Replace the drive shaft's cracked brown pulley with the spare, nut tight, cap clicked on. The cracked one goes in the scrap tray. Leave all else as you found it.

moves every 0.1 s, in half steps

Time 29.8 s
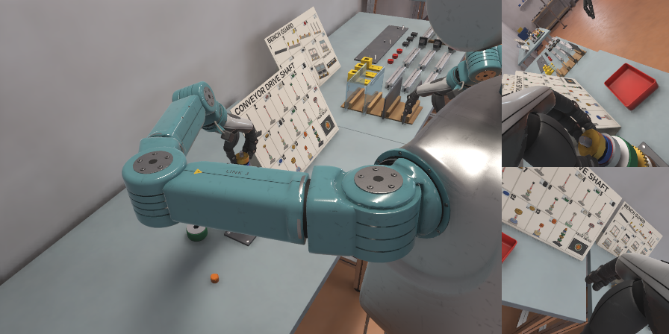C537 R607655499500600500446500584096t515488623i521606624m504606625e691595462 L485649459500600500436500423021t507470622i524433625m505435624e461596371

L503498501500494500500t520461480i497522492
L503498501500482500500
L503498498500470500500
L505498497500464500500t519462481m500514494
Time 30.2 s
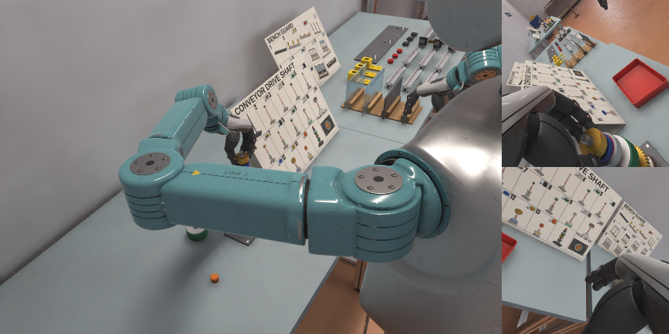C537 R607655499500600500446500584096t515488623i521606624m504606625e691595462 L484649459500600500448500414022t512471623i525432625m506436624e460595369

L506498498500466500500
Lt514463482m500512495
L512498497500494500500
Lt507463482m500509496
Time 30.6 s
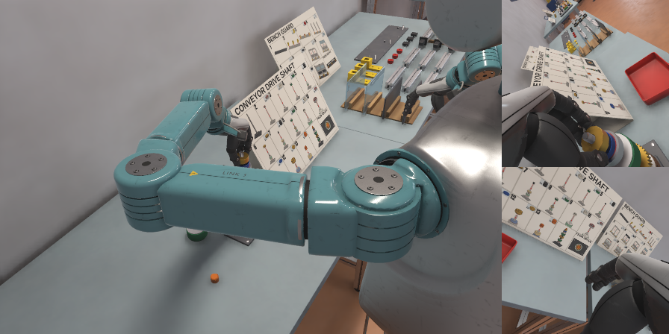C537 R607655500500600500446500584096t515488623i521606624m504606625e691595462 L484649459499600500460500409022t519472624i524431625m506439623e460594367

hold
Lt506467486i497521493m500507497
L513498499t503484495i498510497m500503498
Lt501500500i501500500m500500499
Lt501501500i501499500m500499500
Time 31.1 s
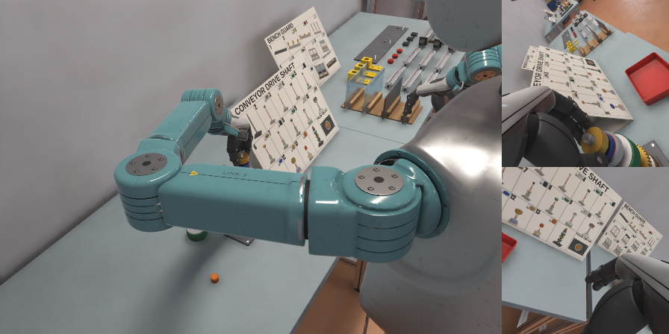C537 R607655499500600500446500584096t515488623i521606624m504606625e691595462 L484648459499600500460500408025t518473624i523430625m506437623e460594367

Lt501501500i500498500m500499500
Lt502500499i500498500m500499500
Lt502501499i500496500m500497499
Lt500507500i500493500m501491500
